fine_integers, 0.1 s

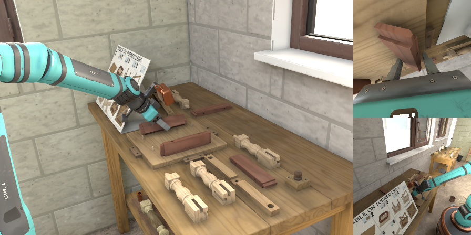R 555 429 43, 60 25 -76, -18 97 18, 53. Base. Camera 333 -767 570, 21 90 -39, 97 -25 -7
55470,42927,4251,-1486,24505,2989,5301,0,0,0

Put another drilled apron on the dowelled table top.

55376,43939,3704,-2147,24369,1170,5291,1,13,-1
